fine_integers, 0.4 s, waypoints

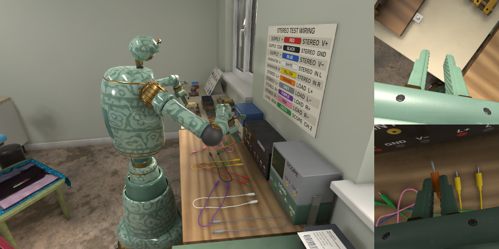R 496 -305 108, 38 -14 -91, -33 -94 0, 11. L 465 316 175, 40 2 -91, 1 -100 -2, 23. Base. Camera -194 -1170 707, 37 84 -41, 90 -43 -7
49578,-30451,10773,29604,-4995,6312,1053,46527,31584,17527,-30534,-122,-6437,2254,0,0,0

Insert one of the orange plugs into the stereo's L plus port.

49845,-34223,6669,29489,-5672,6201,0,46534,31590,17519,-30536,-123,-6421,2254,-1,4,2
